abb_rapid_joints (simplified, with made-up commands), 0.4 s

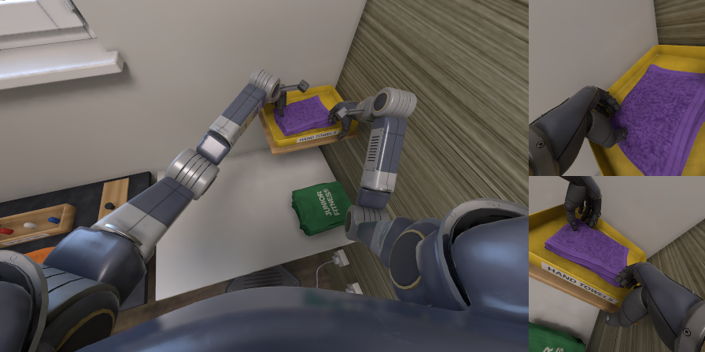R joints 29 32 -11 93 22 -87 -16, 556 -313 1163, 5 4 -100, 99 9 6, 64, tips 15 7 124, 21 87 125, 4 86 125, -12 87 121, -27 86 110. L joints -20 64 -30 37 17 -54 30, 679 -140 1156, 4 -20 -98, -97 23 -9, 37, tips 16 -23 124, 21 -74 125, 4 -76 125, -12 -72 122, -28 -74 109. Torso joints 821. Base. Head -6 60. Camera 101 -9 1665, 49 -5 -87, -11 -99 0
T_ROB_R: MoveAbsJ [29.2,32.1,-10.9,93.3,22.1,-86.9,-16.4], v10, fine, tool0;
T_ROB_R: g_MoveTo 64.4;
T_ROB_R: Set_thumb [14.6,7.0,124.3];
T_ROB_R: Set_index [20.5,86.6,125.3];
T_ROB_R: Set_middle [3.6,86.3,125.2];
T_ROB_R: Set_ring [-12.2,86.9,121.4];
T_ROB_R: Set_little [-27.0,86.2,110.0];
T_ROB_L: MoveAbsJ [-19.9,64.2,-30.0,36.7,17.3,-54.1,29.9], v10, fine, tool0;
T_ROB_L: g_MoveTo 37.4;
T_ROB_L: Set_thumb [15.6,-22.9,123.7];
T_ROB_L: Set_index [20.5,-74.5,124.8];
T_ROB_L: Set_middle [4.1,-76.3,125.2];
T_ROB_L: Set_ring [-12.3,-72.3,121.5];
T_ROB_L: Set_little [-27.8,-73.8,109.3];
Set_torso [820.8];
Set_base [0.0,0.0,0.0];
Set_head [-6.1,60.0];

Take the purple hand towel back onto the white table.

T_ROB_R: MoveAbsJ [28.9,36.1,-10.4,92.2,24.1,-90.0,-16.8], v60, fine, tool0;
T_ROB_R: g_MoveTo 64.6;
T_ROB_R: Set_thumb [14.7,7.1,124.3];
T_ROB_R: Set_index [20.9,86.4,125.4];
T_ROB_R: Set_middle [3.6,86.2,125.2];
T_ROB_R: Set_ring [-12.2,87.1,121.4];
T_ROB_R: Set_little [-27.6,89.5,108.9];
T_ROB_L: MoveAbsJ [-19.1,63.7,-30.3,42.5,15.7,-58.2,31.9], v80, fine, tool0;
T_ROB_L: g_MoveTo 24.9;
T_ROB_L: Set_thumb [15.4,-20.5,124.5];
T_ROB_L: Set_index [21.5,-72.7,125.4];
T_ROB_L: Set_middle [4.1,-73.3,124.9];
T_ROB_L: Set_ring [-12.3,-73.2,121.5];
T_ROB_L: Set_little [-27.8,-75.3,109.3];
Set_base [-0.1,0.0,0.0];
